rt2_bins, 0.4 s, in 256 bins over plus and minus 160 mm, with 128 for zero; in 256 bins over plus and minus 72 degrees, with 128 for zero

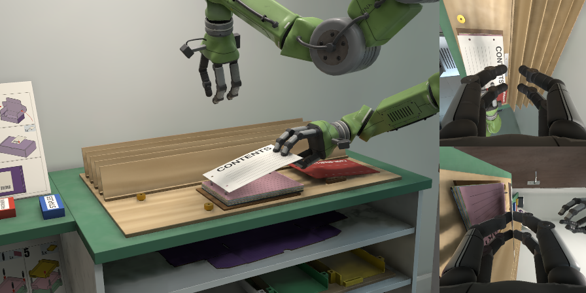R 392 147 913, 1 98 -18, 0 18 98, 0, tips 18 -5 145, 18 5 146, -18 6 145, -18 -5 146. L 439 287 1067, 33 -13 -94, 95 5 32, 18, tips 18 17 146, 18 -17 146, -18 -17 146, -18 17 146. Base. Camera -649 799 1257, 88 -41 -25, -43 -90 -3

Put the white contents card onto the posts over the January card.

0 128 129 120 127 127 128 255 128 128 128 128 128 128 128 128 128 128 128 128 128 128 128 128 128 128 218 128 128 128 128 128 128 128 128 128 128 128 128 128 128 128
